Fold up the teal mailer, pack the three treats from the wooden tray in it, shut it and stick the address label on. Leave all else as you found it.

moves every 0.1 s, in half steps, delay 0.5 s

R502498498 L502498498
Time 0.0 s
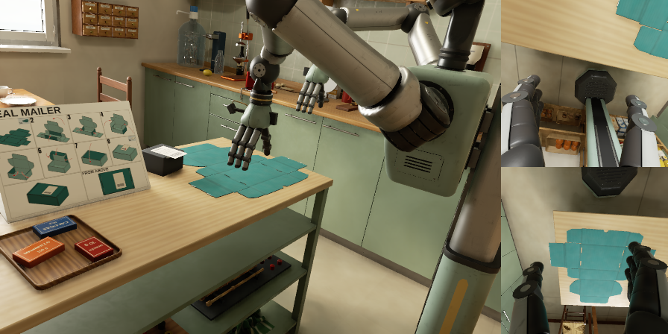C520 R565565598500600500446500416126t500425645i523574647m500574647r477574647e639481602 L513587498501600500554500584126t500576645i523426647m500426647r477426647e511490427

hold
R504498502
R507494505502498502500
R509492511
R514488515502496502500
R518486520502494504500
R521484524504494504500e524492496
R525482528504494504500e527488491
R529480529504492504500e532492495
R531480531504490504500e536496496
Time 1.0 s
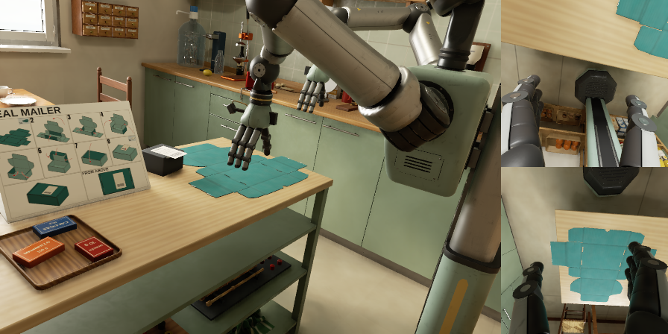C520 R566564600499600501447500415126t500425645i523574647m500574647r477574647e640481602 L513587498501600500554500584126t500576645i523426647m500426647r477426647e511490427

R534478535505488506500e540496496
R538478536505488506500e546498495
R542480534505486506500e548500493
R546480533505484506500e552504493
R548482533505484506500e554506494
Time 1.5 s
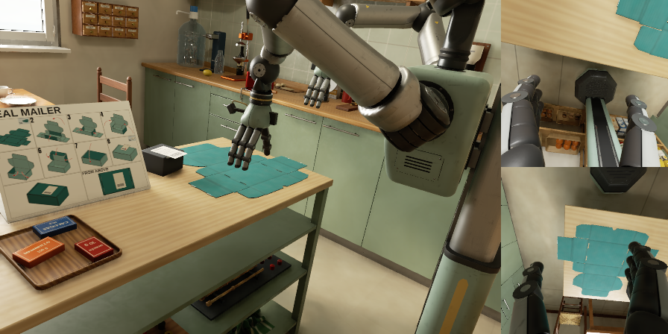C520 R571560606495600504452501412126t500425645i523574647m500574647r477574647e649480601 L513587498501600500554500584126t500576645i523426647m500426647r477426647e511490427

R549484531505482508500e556510494
R549488527505480508500e556516494
R549492525505478508500e554520494
R546496521503476508500e554524494
R544500518503474510500e554528496
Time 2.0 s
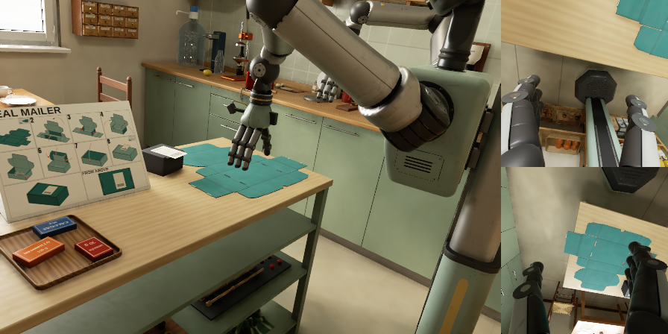C520 R581555616489599506464502407126t500425645i523574647m500574647r477574647e663480600 L513587498501600500554500584126t500576645i523426647m500426647r477426647e511490427

R542506514503472510500e552534499
R537510508503470510500e546538499
R531514505505466510500e544544501
R522516500505464512500e537548504
R515520494505462514500e535552504
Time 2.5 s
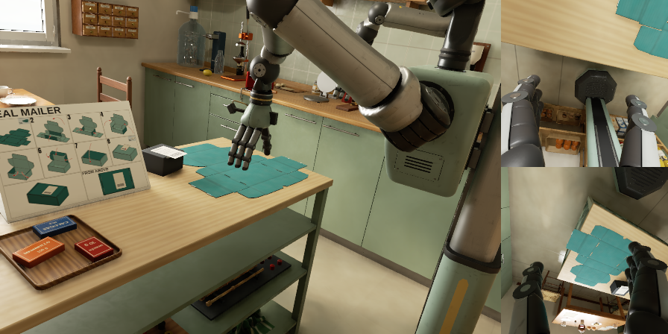C520 R595553625479598506486503401126t500425645i523574647m500574647r477574647e680486598 L513587498501600500554500584126t500576645i523426647m500426647r477426647e511490427

R509524489505460514500e529554507
R501526486505460514500e519556512
R492530483505458514500e512558515
R482536478508456515500e504562518
R473540473508456515500e496562521
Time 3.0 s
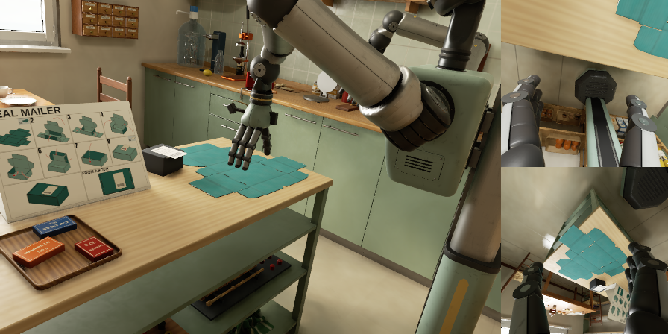C520 R603556627468595502513507401126t500425645i523574647m500574647r477574647e694498598 L513587498501600500554500584126t500576645i523426647m500426647r477426647e511490427

R467542469507456513500e487562526
R460542464507456513500e477562529
R451542459507454513500e469558531
R447540455509454513500e461550532
R447538451511454513500e457542529
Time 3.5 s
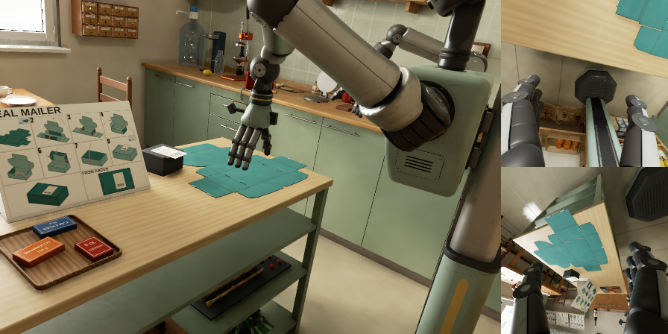C520 R600565623455589491552518416126t500425645i523574647m500574647r477574647e700514601 L513587498501600500554500584126t500576645i523426647m500426647r477426647e511490427

R444530450513454513500e453536527
R448526447513454511500e448530526
R448524447515454510500e444520526 Le500498504
R450520449517454510500e446510524
R454516448519452510500e444500522
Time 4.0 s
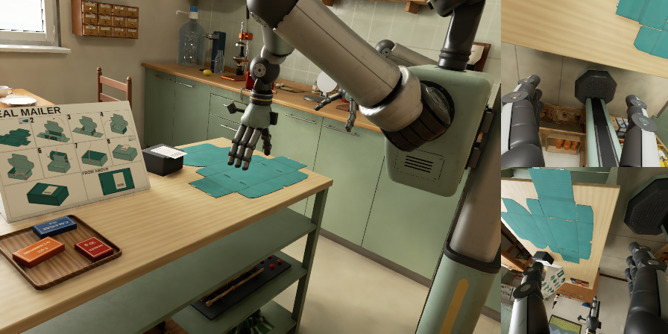C520 R588577613452585478579531447126t500425645i523574647m500574647r477574647e694529608 L513587498501600500554500584126t500576645i523426647m500426647r477426647e511490427

R461514450521454508500e444494522
R467512457521458506500e446490518
R472512461521460506500e449486513
R474510466521462506500e451480509
R479508470521462504500e451476509
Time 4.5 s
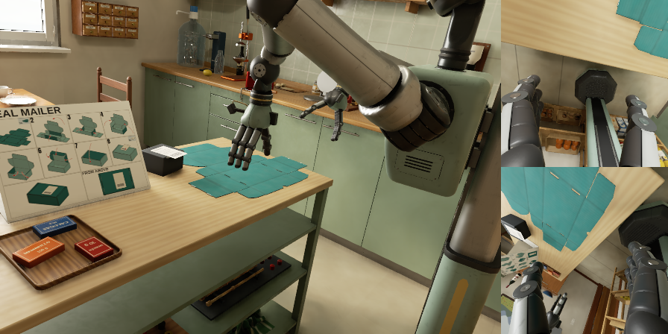C520 R575584601454584470589543485126t500425645i523574647m500574647r477574647e680535615 L513587498501600500554500584126t500576645i523426647m500426647r477426647e511490427

R483508476520464502500e455476509
R488508481520468502500e460472504
R490506485520470502500e464470502
R495504488518472502500e466470498
R497504492518476500500e472472499
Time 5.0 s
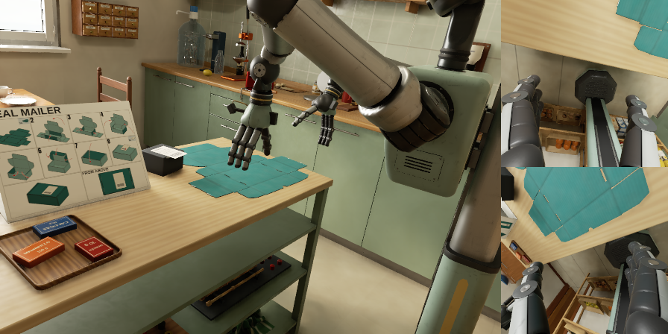C520 R565588590463588470582547533126t500425645i523574647m500574647r477574647e666532619 L513587498501600500554500584126t500576645i523426647m500426647r477426647e511490427

R497502494516478500500e476472499
R498502496514480501500
R500502500514484499500e480478498
R500502502512486499500
R500500502510488499500e483478496
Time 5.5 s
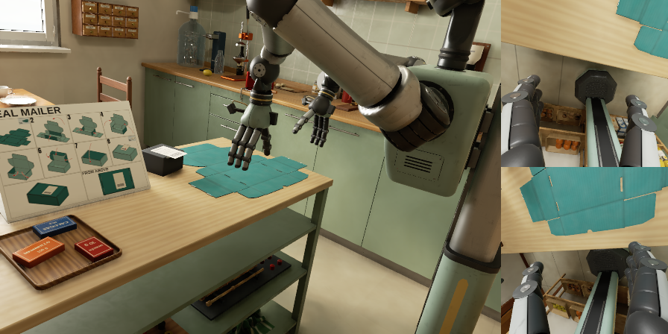C520 R562590586469592476567539563126t500425645i523574647m500574647r477574647e657524620 L513587498501600500554500584126t500576645i523426647m500426647r477426647e511490427

R502500500508490499500
R502498500506494499500
R502498500504496500500
R502498500
hold
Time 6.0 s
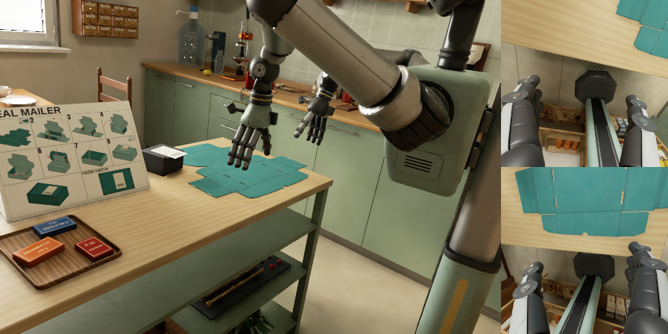C520 R562592586473595483556529578126t500425645i523574647m500574647r477574647e652518619 L513587498501600500554500584126t500576645i523426647m500426647r477426647e511490427

hold
hold
hold
hold
R502496496
hold
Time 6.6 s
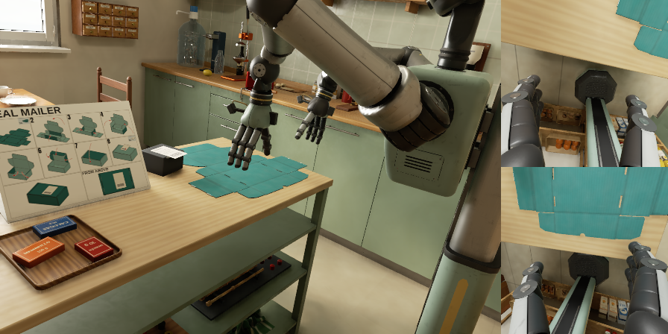C520 R562592587474596486552526581126t500425645i523574647m500574647r477574647e650516619 L513587498501600500554500584126t500576645i523426647m500426647r477426647e511490427

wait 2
Rt500503500i500497500m500497500r500497500 L500508516507500505500
R498498500t500505500i500495500m500495500r500495500 L498516534513500511500
L498520542515498512500
Rt500504500i500496500m500496500r500496500 L498518540515498512500
Rt500503500i500496500m500496500r500496500 L501510524511500509500
Rt500503500i500496500m500496500r500496500
Rt500503500i500496500m500496500r500496500
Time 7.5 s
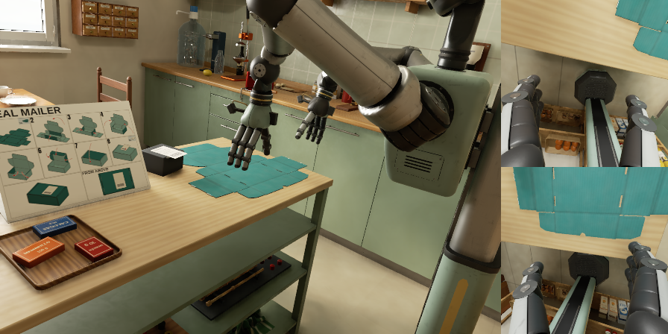C520 R562591586474596486552526581126t500425645i523573647m500573647r477573647e650516619 L513588500499600502554499584126t500576645i523426647m500426647r477426647e511490428

Rt500503500i500496500m500496500r500496500
Rt500503499i500496499m500496499r500496499
Rt500503499i500496499m500496499r500496499
Rt500503500i500496500m500496500r500496500
Rt500504500i500495500m500495500r500495500 L502498496
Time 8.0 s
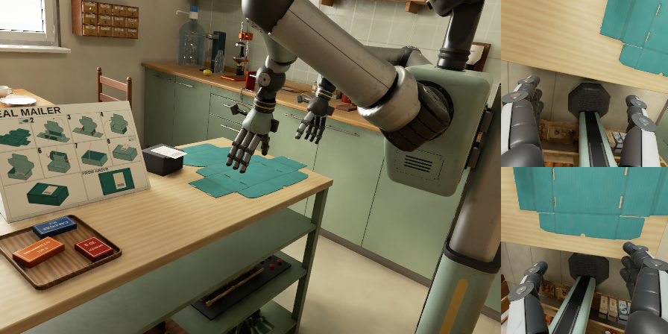C520 R561591587475596486552526581115t500432645i523565647m500565647r477565647e650516619 L512592508491599512554495584126t500576645i523426647m500426647r477426647e509492431

Rt500504500i500494500m500494500r500494500
Rt500504500i500495500m500495500r500495500
Rt500504500i500495500m500495500r500495500
Rt500504500i500495500m500495500r500495500
Rt500504500i500495500m500495500r500495500
Rt500505500i500495500m500495500r500495500
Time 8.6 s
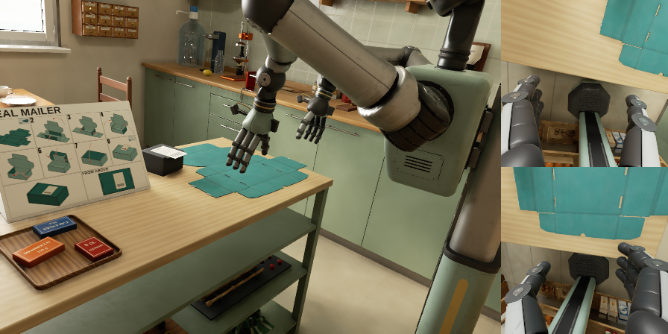C520 R561591587474596486552526581102t500437645i523557647m500557647r477557647e650516619 L512591508491599512554495584126t500576645i523426647m500426647r477426647e509492431

Rt500505500i500495500m500495500r500495500 B500497498
Rt500505500i500495500m500495500r500495500 B499487489
Rt500505500i500495500m500495500r500495500 B497472477
Rt500505500i500495500m500495500r500495500 B495459467
R513502511t500505500i500495500m500495500r500495500 B495454463
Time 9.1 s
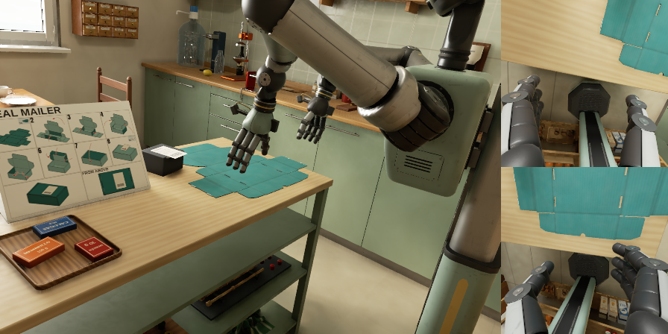C520 R561591587474596486552526581089t500443645i523549646m500549646r477549646e650516619 L512591508491599512554495584126t500576645i523426647m500426647r477426647e509492430

Rt500505500i500495500m500495500r500495500 B496458466
Rt500505500i500495500m500495500r500495500 B497469475
Rt500505500i500495500m500495500r500495500 B498486488
Rt500505500i500495500m500495500r500495500 L486502481
Rt500505500i500495500m500495500r500495500
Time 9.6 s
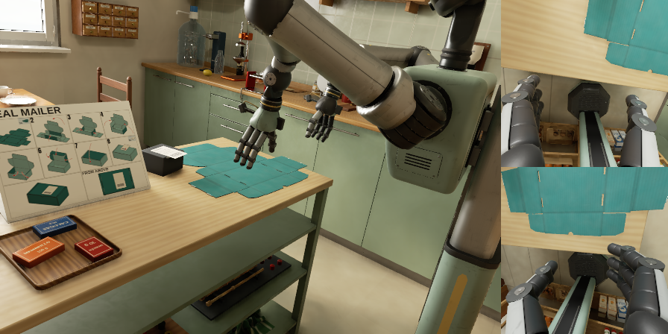C520 R574591598474596488557525578076t500449645i523542646m500542646r477542646e666516626 L520592522492599513559494581126t500576645i523426647m500426647r477426647e513492446

Rt500505500i500495500m500495500r500495500
Rt500505500i500495500m500495500r500495500
Rt500505500i500495500m500495500r500495500
Rt500505500i500495500m500495500r500495500
Rt500505500i500495500m500495500r500495500
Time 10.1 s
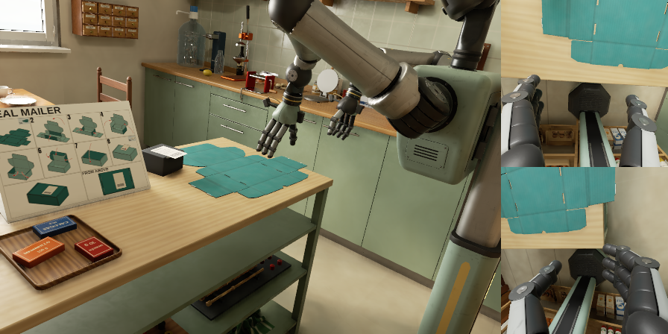C520 R594591614472596489563526573062t500456645i523535646m500535646r477535646e684515633 L534591542492599513565495576126t500576645i523426647m500426647r477426647e520493465

Rt500505500i500495500m500495500r500495500
Rt500505500i500495500m500495500r500495500
Rt500505500i500495500m500495500r500495500
Rt500506500i500495500m500495500r500495500 Lt500502499i500498499m500498499r500498499
Rt500506500i500495500m500495500r500495500 Lt500510494i500490495m500490495r500490495
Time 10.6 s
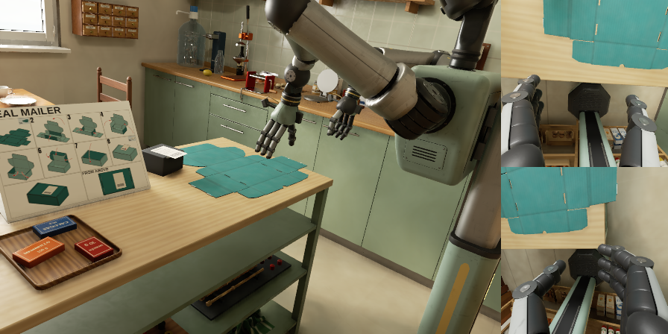C520 R593592614473596489563526573050t500462645i523529647m500529647r477529647e685516633 L534591542493599513565495576126t500576645i523426647m500426647r477426647e520492466

Rt500506500i500495500m500495500r500495500 Lt500519487i500480489m500480489r500480489
Rt500506500i500495500m500495500r500495500 Lt500524482i500478486m500478486r500478486
Rt500506500i500495500m500495500r500495500 Lt500519484i500481486m500481486r500481486
Rt500506500i500495500m500495500r500495500
Rt500506500i500495500m500495500r500495500
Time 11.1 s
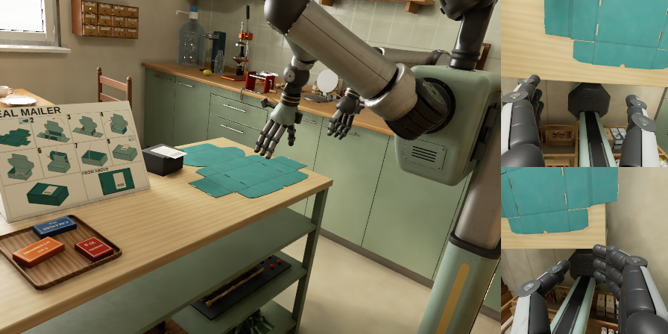C520 R593591613473596489563526573034t500469645i523521646m500521646r477521646e685516633 L534591542493599513565495576126t500576645i523426646m500426646r477426646e520492465

Rt500506500i500495500m500495500r500495500
Rt500506500i500495500m500495500r500495500
R492502505t500506500i500495500m500495500r500495500 L493502507502500502500
R472508519500502504500t500506500i500495500m500495500r500495500 L477510527504500504500
R447516536503502506500t500506500i500496500m500496500r500496500 L457518551507500507500
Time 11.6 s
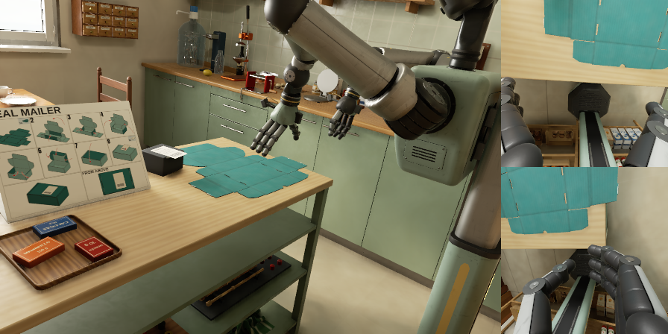C520 R593591613473596489563526573019t500477645i523514647m500514647r477514647e685516633 L534591542493599513565495576126t500599627i523400630m500400630r477400630e520492465

R425524552503502508500t500506500 L439526571509500511500
R412528561505502510500t500506500 L428532584511498513500
R410528562505504512500t500506500e434508503 L425534586511498513500e500526562
R410528562505504512500t500506498i500497499m500496499r500497499 L427530586511498513500
R410526562505504512500t500504498i500498499m500497499r500498499 L426528584514498515500
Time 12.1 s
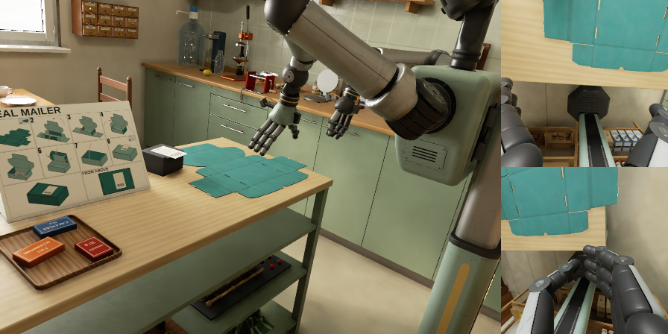C520 R590592615472595490563527573004t500485645i523507647m500507647r477507647e683516633 L531592544491599515565494576126t500601625i523399630m500399630r477399630e520493467

R410528562505504512500 L426530584514500515500
R410528562505504512500 L424532584514500515500
R410528562505502512500 L425532586514498515500
R408528564505502512500 L425532586513498513500
R417534557505504512500m500496498 L432538580513500513500
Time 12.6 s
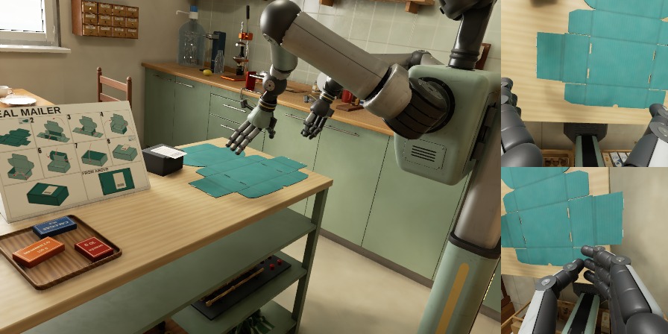C520 R567600632464593493562529572000t500491646i523504647m500506648r477504647e666518634 L512601567481596523565495576126t500601625i523399630m500399630r477399630e519500483

R432550545505504510500 L445554566511500513500e516580559
R455560529503502508500 L462564544e510594541
R477562514 L482566520504498504500e506580523
R496548502502502502500 L494550503e503554510
R504522496 L502524498502500502500e502526504
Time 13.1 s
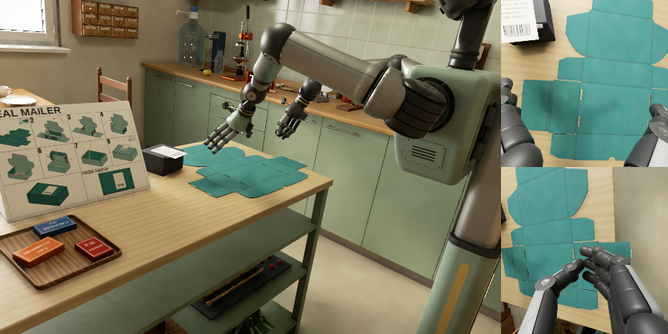C520 R542608649456590497561533572000t500492645i523502646m500506648r477502646e645525631 L491610591470590533564494576126t500601625i523399630m500399630r477399630e522512499

R504502496
Rm500497499 L504498496
hold
hold
hold
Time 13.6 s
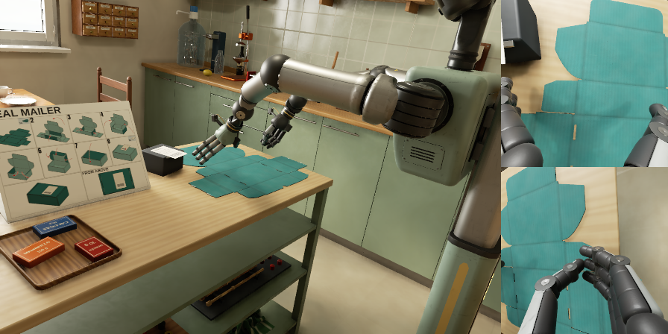C520 R531624657451587500561534572000t500492645i523502646m500506647r477502646e633536627 L482626602465586537564494576126t500601625i523399630m500399630r477399630e524531508

L502496498
hold
hold
hold
R502508498 L502510498
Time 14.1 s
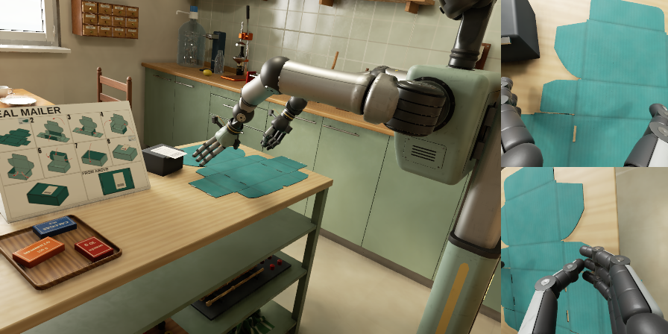C520 R531624657451587500561534572000t500492645i523502646m500506647r477502646e633536627 L482626602464586537564494576126t500601625i523399630m500399630r477399630e524531508

R502522498 L502524500
R500538496 L500538500
R500542496t500502498 L500544500
R502536496 L502538498
R504524496500500500500 L506526495500500500500
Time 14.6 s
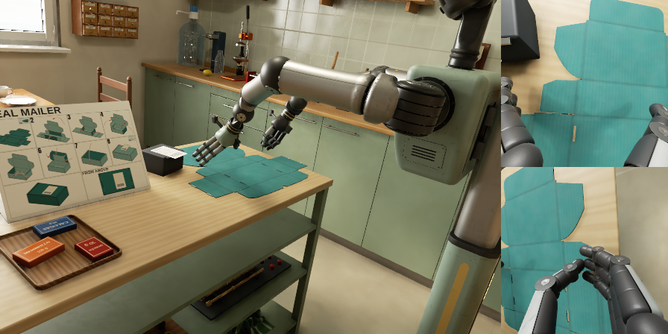C520 R531624657451587500561534572000t500492645i523502646m500506647r477502646e633536627 L482626602464586537564494576126t500601625i523399630m500399630r477399630e524531508

R516512482495496494500 L518514484493500491500
R530510465489494487500t500503499 L537508472484502480500
R547506449488494485500 L556506458479502474500
R562506439488494485500 L571506446477502470500r500498499
R572504436493496491500 L576504442481502476500
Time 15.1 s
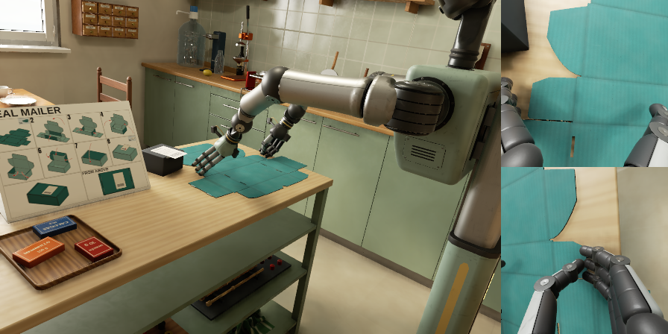C520 R531634657451587500561534572000t500491645i523502646m500506647r477500645e631542625 L482636603464586537565494576126t500601625i523399630m500399630r477399630e526538511

R572502436 L574502440489500487500
R572500436 L570500438495500494500
R572502436 L568498439
R568502439e558494516 L566498441r500501501
R568502441 L566500443
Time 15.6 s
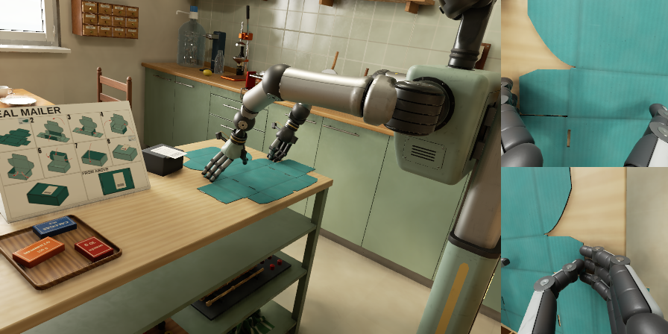C520 R542635646460591490561534571000t500491645i523502646m500506647r477497643e635540628 L496639593483596522565494576126t500601625i523399630m500399630r477397628e526536511

R557502452 L553500452r500502501
R541500466 L537498466
R522502480 L520500482
Lr500501500
R504502496
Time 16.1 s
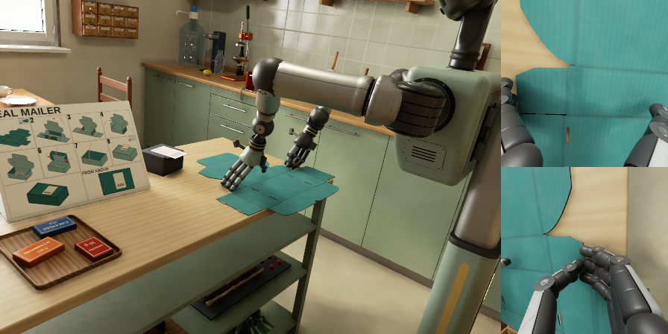C520 R560636630461591490561534572000t500491645i523502646m500505647r477497643e655537634 L515640577486597520565494576126t500601625i523399630m500399630r477396628e518532499

hold
R504500496 L502498500
R504488496 L502486500e502486504
R502476498496498500500 L505476491500498498500r500498498e500482498
R495476511479488508500 L518482456493490495500
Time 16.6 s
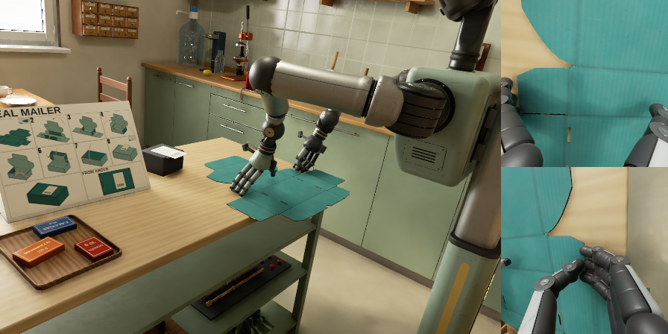C520 R567635624461591490561534571000t500491645i523502646m500506647r477498643e663537636 L521639571487597519565494576126t500601625i523399630m500399630r477399629e516531494

R491484525459478514500 L531494416485480490500r500497498
R487488533452474517500 L540500401482476486500
R486488536450474519500 L542502401482476486500
R485492534450476519500 L537510414483480488500
R487492530452476517500 L531520428485484490500
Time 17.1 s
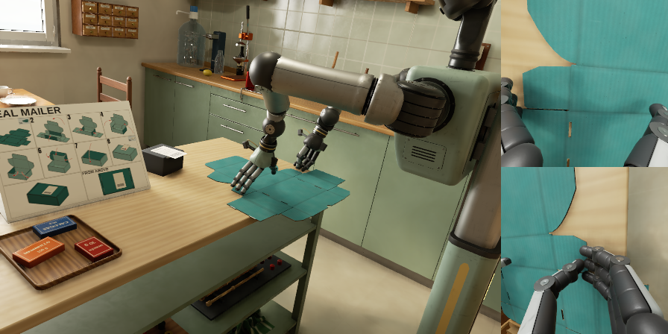C520 R567632624461591486559537571000t500491645i523502646m500506647r477501645e664536636 L522636569487598518563494577126t500601625i523399630m500399630r477401631e516528494

R486490524459480514500e396542469 L521528454491490493500
R488490519469484511500 L512532477
R497492510481490508500 L507522491
L504510496
hold
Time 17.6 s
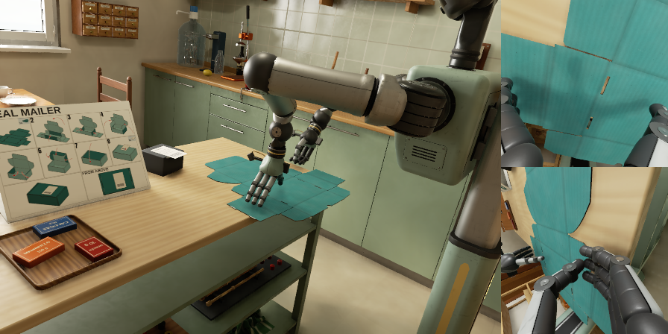C520 R563630633456567440535574557000t500491645i523502646m500506647r477502646e657542634 L533638545497600501547500589126t500601625i523399630m500399630r477398629e513529484

Lt500501500i500498499m500498499
Rm500498499
Li500499499m500499499
hold
L504506498505502508500
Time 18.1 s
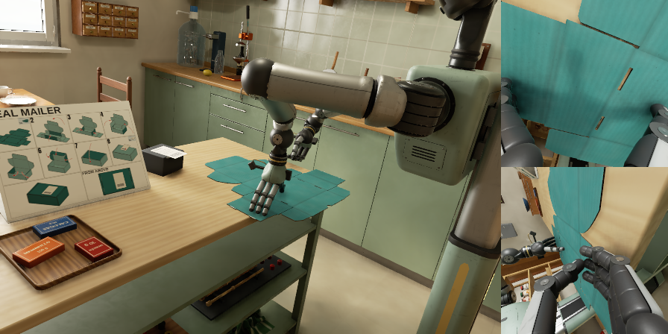C520 R561628636459550424523587544000t500491645i523502646m500506647r477502646e639551628 L535642541499600499544501590126t500602625i523399629m500399629r477397628e512532483

Rm500497499 L504502498514502515500t500499501m500501500
L504498498522500522500e497494486
L504496496527500525500
L504498496529502527500t500498501i500499500
L504500496529502527500t500499501i500499500m500499499r500502501
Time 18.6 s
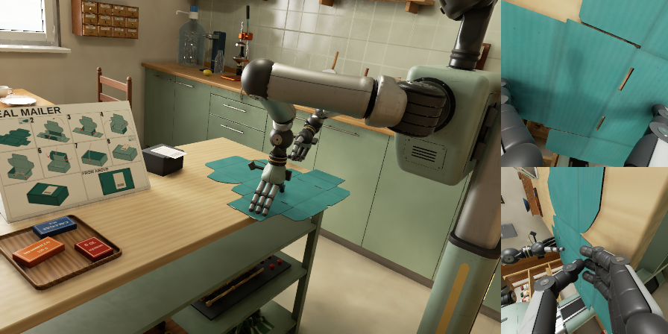C520 R561628636459550424524587544000t500492645i523502646m500506647r477502646e639551628 L535642541499600500544501590126t500604624i523397628m500397628r477397628e512532482

L504500498529502529500i500501500
L504502498529502529500
L502502498529502527500r500501501
L502502500527502523500m500498499
L502504500524502522500i500498499
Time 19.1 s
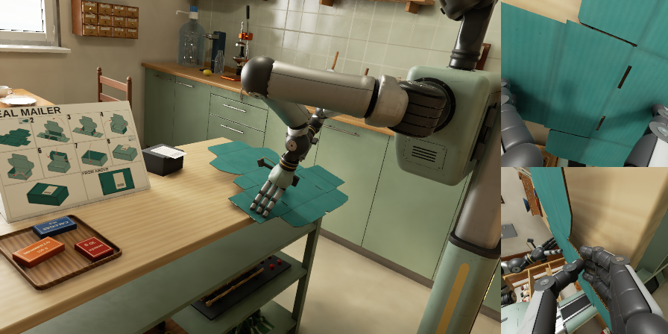C520 R562628636459550424524587544000t500492645i523502646m500506647r477502646e639551628 L535640541477596518545494589126t500603625i523396628m500399629r477397628e511531480

L502504500522502520500i500498498
L502504500517504512500t500498501i500498499
Lm500502501
Lm500502501r500504503
Lm500503502
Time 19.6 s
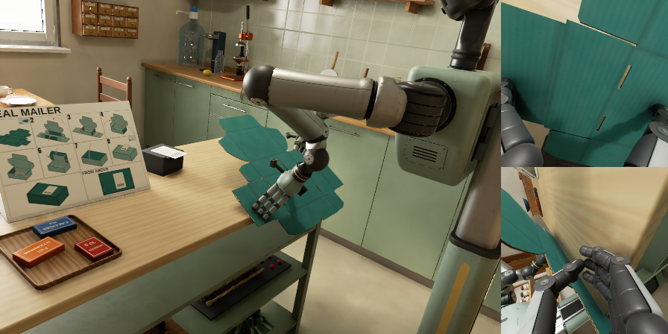C520 R562628636459550424524587544000t500492645i523502646m500506647r477502646e639552628 L535639540456583535547488588126t500603624i523399630m500397628r477397628e513536485

R498500496 Li500501500
R486502479498496500500t500503499m500496498 Li500501500r500504503
R469502457496492500500 Li500501500m500502501
R453504435496488502500m500496499
R439506416494486503500 Lm500502501r500504503
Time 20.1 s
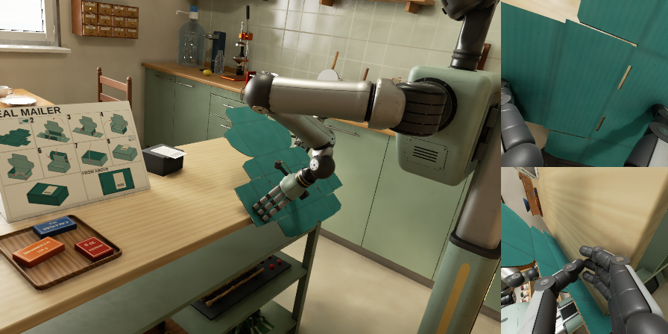C520 R562628636459550424524587544000t500492645i523502646m500506647r477502646e638552628 L536638540449575541548485586126t500603624i523396628m500396628r477396628e514542488

R430506407492484503500 Li500499499
R430502407494482503500
R439498420496484502500m500497498e438522448 L500508504502504496500
R453498437496488500500e447522451 L499510506497504488500
R474498463e468516467 L497512506490504479500
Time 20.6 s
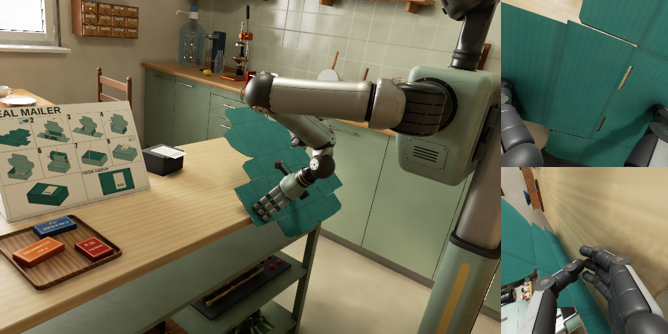C520 R555629626464547420519588543000t500492645i523502646m500506647r477502646e634553625 L535638540448575541547486587126t500603624i523399629m500398629r477397628e514542489

R490498485m500497499e489506487 L495514507481504472500
R500494496500498502500e498500498 L495516509475502468500m500500499
R503492494500496500500 L495520509470500465500t500498502m500499499
R503486492502496500500 L493522507468498465500
R505484491504494500500 L494524505464496468500
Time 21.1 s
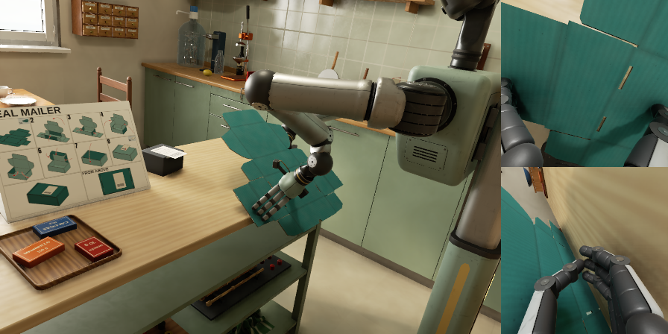C520 R539629605475543413512590541000t500492645i523502646m500506647r477502646e618559613 L535639540452580536546488588126t500603624i523399629m500399629r477398629e514539488

R507484491504492500500 L498522502465494472500
R507486489502494500500 L504520500469490475500i500498499m500498499
R507484487504494500500 L521514494474472483500t500497502i500499499m500498498
R510482485506494499500t500507496i500495499m500491497r500492498 L541510488479452490500m500499499r500502501
R512484483508496497500t500515492i500491497m500487495r500486495 L555510488483434494500r500500501
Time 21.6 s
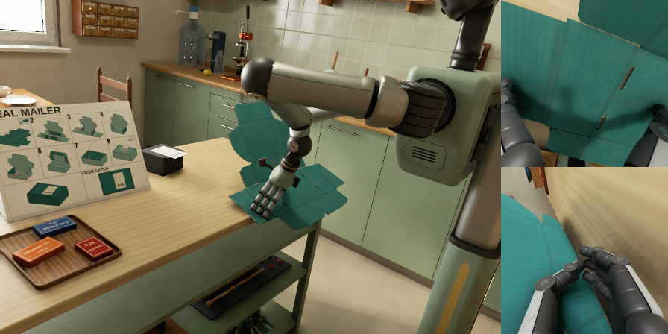C520 R539627603477542412511591541000t500493644i523502646m500507647r477502646e617558612 L535641540480597515544496589126t500603624i523399629m500399629r477398629e511531480

R512488481510498497500t500520488i500489495m500484493r500482492 L565512489485422493500t500498502r500498499e510530537
R512488479510498497500t500519489i500494496m500486493r500486492 L568514499487418491500m500499500r500498498e511530531
R514488478512498497500t500514492i500500499m500487494r500492495 L569514507491418487500
R516492476514498497500t500514492i500502500m500485493 L564516517495418486500m500501500r500499499
R517496474516500496500t500515491i500501500m500484492r500496498 L561520524501422488500
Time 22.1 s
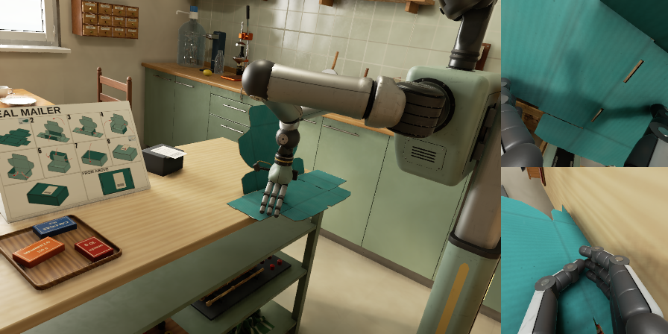C520 R541624601482546413509589545000t500493644i523500645m500506647r477507648e618552615 L541641539500600496523504597126t500602625i523398629m500398629r477401631e512533485

R517496474518500496500m500484493 L547532527514434497500
R519498474518502496500t500510494i500501501m500486494r500499500 L535544527527446507500
R519500472518504496500t500504498i500505503m500490496r500503502 L520548518530464513500
R521502472519508494500t500497500i500508504m500494498r500506503e530486515 L507544511526482515500m500497498
R521506472521510494500t500496501m500495499r500507504 L500538504519492512500e503532490
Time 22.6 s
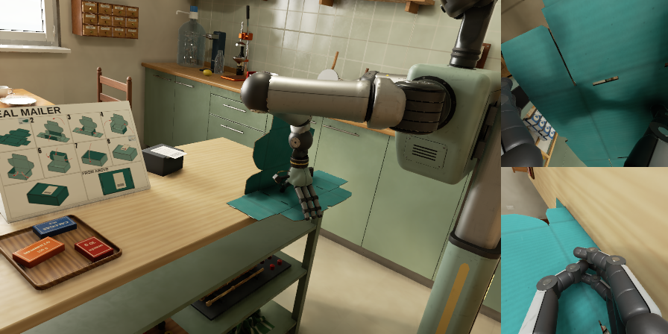C520 R544622596485556419510583555000t500498642i523494642m500509648r477496643e623542620 L559642542512599503452503588126t500603625i523399629m500398629r477399629e513540484

R521512472521512494500i500505502m500495498 L498530500513498509500t500497503e503524488
R518514476520512496500t500499500 L496524500504500504500i500498499
R514516480516510496500r500504502 L498520498502500500500
R507508489506504497500m500497499 L498514498498500496500i500499499
R498500500494496501500 L498510498493500493500t500495504
